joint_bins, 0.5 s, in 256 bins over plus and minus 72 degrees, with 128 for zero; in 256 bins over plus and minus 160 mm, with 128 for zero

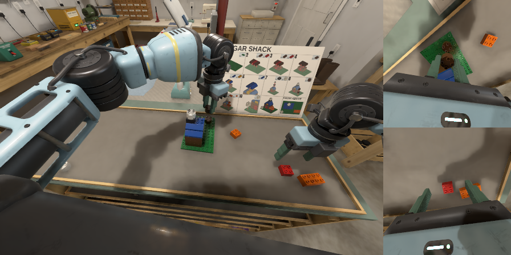R joints 122 59 -96 119 -88 88 51, 439 -273 73, 1 0 -100, 15 -99 0, 83. L joints 122 4 -94 59 -82 90 10, 594 13 106, 0 1 -100, -71 -71 -1, 31. Torso joints 419. Base. Head 10 49. Camera 185 13 443, 65 11 -75, 17 -99 0

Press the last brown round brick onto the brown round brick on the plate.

126 152 129 138 125 129 102 193 125 124 127 122 127 126 126 0 128 128 128 128 128 128
